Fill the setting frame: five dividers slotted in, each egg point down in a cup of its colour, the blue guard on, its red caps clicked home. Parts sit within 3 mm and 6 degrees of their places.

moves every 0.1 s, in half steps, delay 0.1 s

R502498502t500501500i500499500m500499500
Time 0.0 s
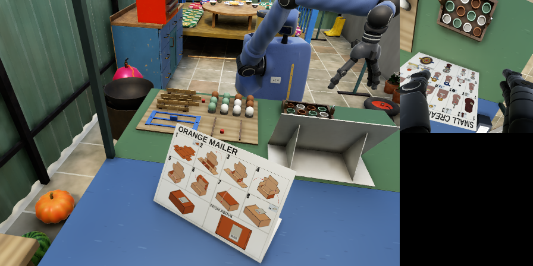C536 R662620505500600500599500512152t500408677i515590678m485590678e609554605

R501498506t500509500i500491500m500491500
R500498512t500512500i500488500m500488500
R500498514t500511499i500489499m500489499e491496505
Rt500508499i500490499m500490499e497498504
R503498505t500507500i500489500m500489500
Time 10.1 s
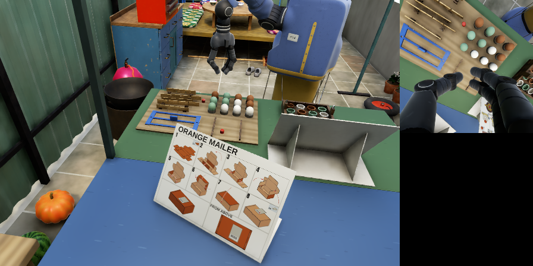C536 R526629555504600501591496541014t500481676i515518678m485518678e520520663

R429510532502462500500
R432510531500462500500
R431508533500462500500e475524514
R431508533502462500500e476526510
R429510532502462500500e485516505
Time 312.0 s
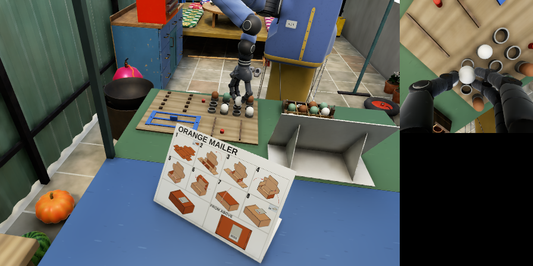C536 R559667562500600499443501582029t500473676i515526678m485523678e502538645

R601460516502498500500m500491497e536474466
R613482518502496500500e543484455
R615492518e543492451
R614498520e544500449
R614496520500498498500e546500447
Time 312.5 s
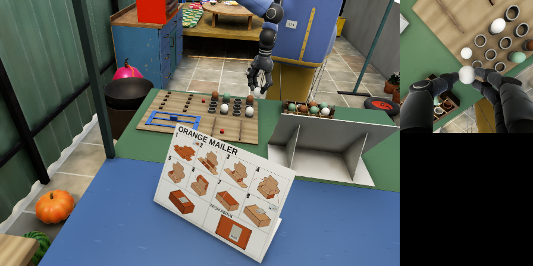C536 R584658566500600500440500580028t500473676i515526678m485522678e512531637

R616498520500496498500t500507498i500493498m500495498e550500446
R617498519e556500445
R615498518500496500500
R615496518
R614496520500496498500
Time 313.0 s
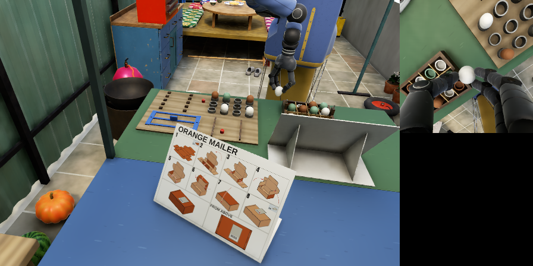C536 R613658571500600499438500579029t500473676i515526678m485522678e527529622

R614500520e568504447
R608504519500498498500t500508498m500494499
R601508516500498500500t500509497i500492497m500493498
R579520514500498500500t500511497i500491497m500492498
R555528510t500508498i500493498m500494498
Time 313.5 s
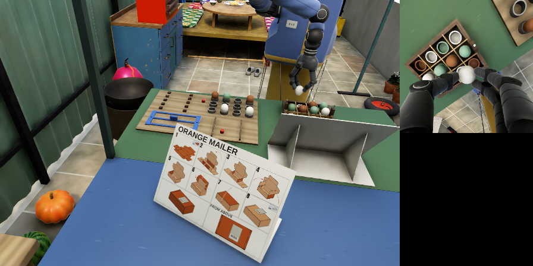C536 R641659576500600500436500577028t500473676i515526678m485522678e547530608

R530528505
R512520502
R504510501i500494498
R502502500
hold
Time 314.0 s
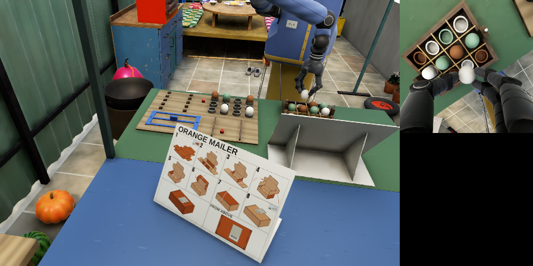C536 R648665577500600500436500577029t500473677i515526678m485522678e553535603

hold
hold
R502508502500498500500
R501522504
R501540504e502526488
R502550502
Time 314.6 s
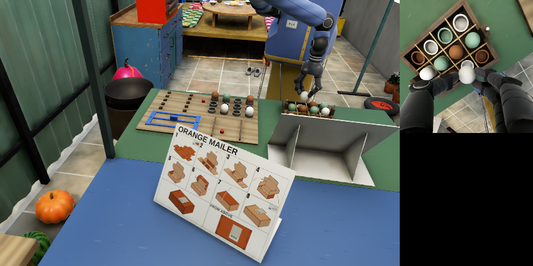C536 R648668578500600500435500576029t500473677i515526678m485522678e552536602

R502550500
R502544500t500509497i500492498
R502534502500500500500t500508497i500493498
R502520502
R502508502
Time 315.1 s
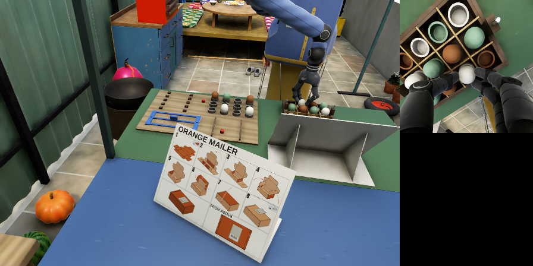C536 R648680578500600500435500576028t500473676i515526678m485522678e554544598

R502502500t500508498m500495499
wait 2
Rt500504499i500497499m500497499
R502498500t500500499i500499500m500499500
R502496500t500498500i500501500m500501500
R502494500t500497500i500503500m500503500
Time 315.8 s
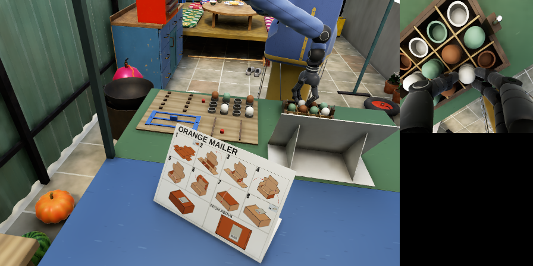C536 R648680578500600500435500576030t500472676i515526678m485523678e553545598

R504484501t500497500i500504500m500504500
R502470502t500495500i500506500m500509500
R495450503t500497500i500504500
R483436507t500498500e479456529
R453442512e452456544
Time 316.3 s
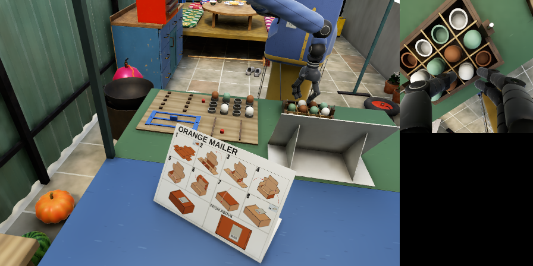C536 R647673578500600500435500576042t500467677i515532678m485531678e552542600

R424458519e425470556
R403476521e412486562
R399490523e412494564
R399498523e413500566
R400498523e415502568
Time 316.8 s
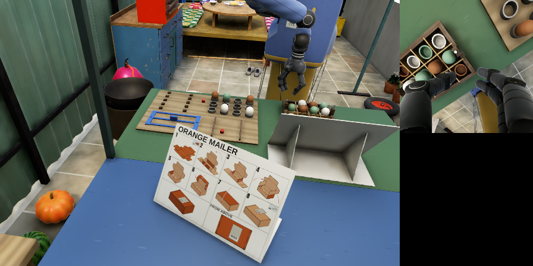C536 R624666582501600500435501576044t500466677i515532678m485532678e534534614

R399498523e418504571
R398498525e420506575
R398498525e423506580
R400500523e427508581
R407504522e436512574
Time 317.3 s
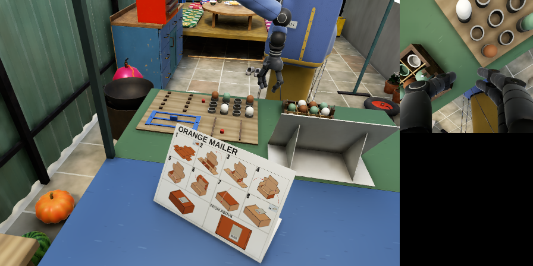C536 R597666588501600500435501576044t500466677i515532678m485532678e512534634

R415510520e444516565
R434518515e457520549
R456524510500502502500
R479524506
R493518503
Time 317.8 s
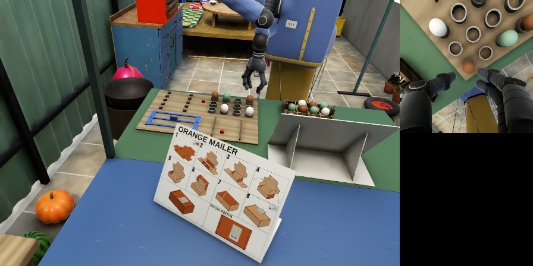C536 R579670592501600500436501577044t500466677i515533678m485532678e499538649

hold
R504500501
hold
hold
hold
R502504500
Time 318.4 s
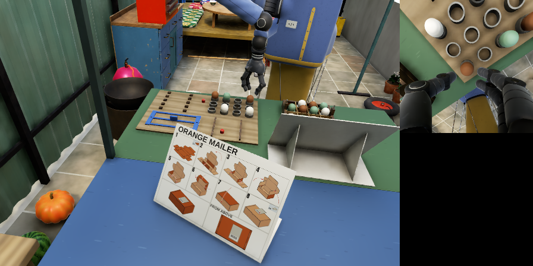C536 R579672592500600500436500577044t500466677i515533678m485532678e499540648

R502514500
R504526501
R504532501
R502532500
R502526500
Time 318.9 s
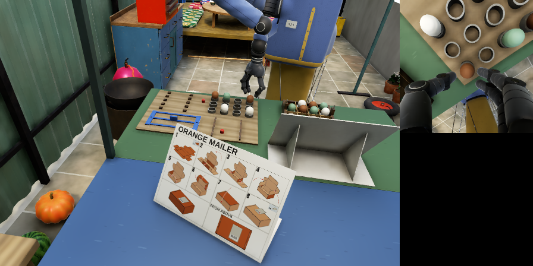C536 R579678592500600500436500577044t500466677i515533678m485532678e498545646

R504520503e499510496
R504514503e501508496
hold
R502500500
hold
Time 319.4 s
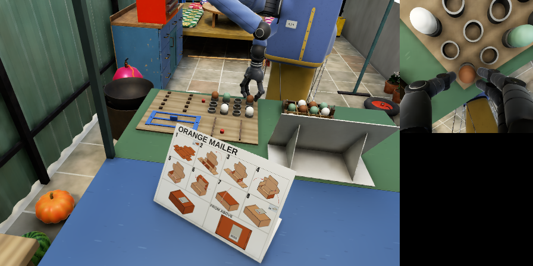C536 R579683592500600500436500577044t500466677i515533678m485532678e499546644

hold
Rt500504500i500496500m500496500
Rt500505500i500495500m500495500
Rm500495500
Rt500505500i500495500m500495500
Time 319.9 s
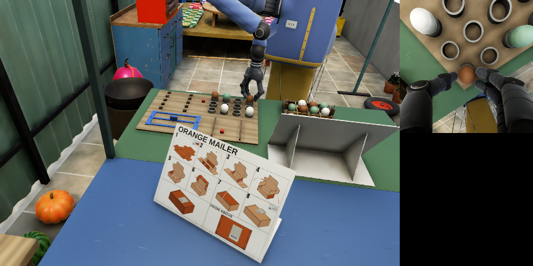C536 R579683592500600500436500577035t500471676i515528678m485528678e499547645

Rt500505500i500495500m500495500
Rt500501500i500499500m500495500
Rt500499500m500495500
Rt500501500i500499500m500499500
Rt500507498i500496499m500498499
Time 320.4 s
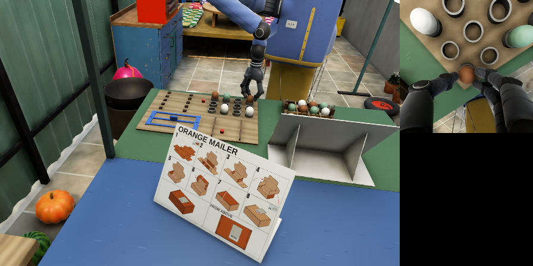C536 R579683592500600500436500577031t500471677i515527678m485523678e499546645

Rt500511497i500493498m500496498
R502496500m500494498
R502482500i500492498
R502466500
R504442501
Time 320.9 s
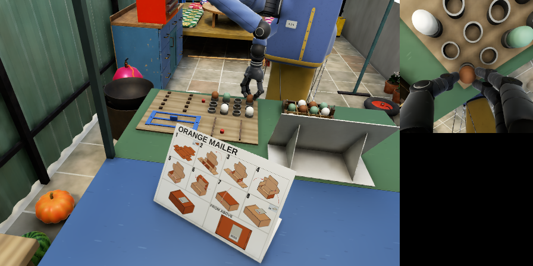C536 R579681592500600500436501577029t500474676i515527678m485524678e499546645

R510424502m500493498
R529410495t500510497i500491498e517444509
R553412489t500511496i500490497m500492497e535440488
R580432482t500512496m500491497e552454458
R601460479e560474437
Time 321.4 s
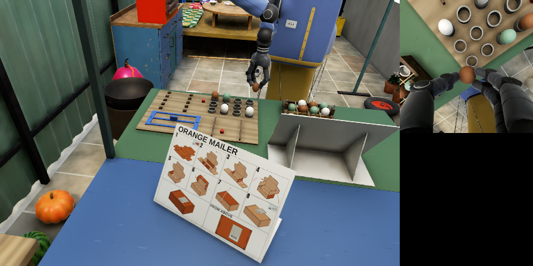C536 R588660590500600499436501577028t500474676i515527678m485523678e505531645

R610482477i500490497e568488423
R612494477e569496421
R612498477e573500421
R611500479e574504426
R605502478e573506432
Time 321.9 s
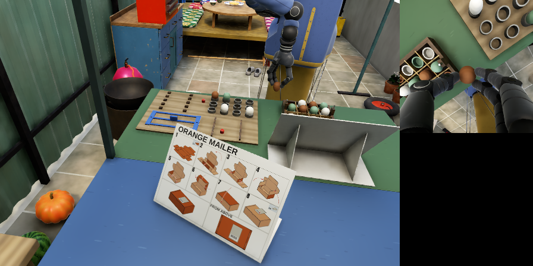C536 R614658584500600500436500577028t500474676i515527678m485523678e522528628

R597508481e568512437
R576518483e554520449
R553528489i500489497m500494499e538528460
R527528497e516526476
R510520500
